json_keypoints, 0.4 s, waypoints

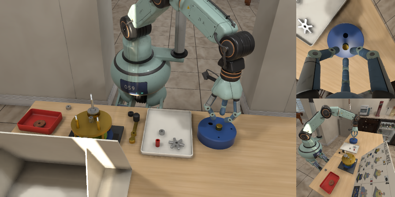R 441 419 97, 0 -1 -100, -37 93 -1, 30, tips 0 -26 145, 18 11 145, -18 11 145. Base. Camera 1197 334 661, -80 -18 -57, -22 98 0
{"arm": {"points": [441.5, 420.6, 216.7, 450.7, 396.2, 97.0, 432.2, 442.3, 96.5], "thumb": [0.0, -26.3, 145.3], "index": [18.3, 10.5, 144.9], "middle": [-18.1, 10.7, 145.0]}, "base": [0.0, 0.0, 0.000]}

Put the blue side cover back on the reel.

{"arm": {"points": [440.5, 419.6, 207.8, 452.1, 392.5, 88.2, 430.9, 444.3, 87.5], "thumb": [0.0, -26.0, 146.9], "index": [22.8, 12.7, 146.4], "middle": [-22.5, 12.9, 146.5]}}
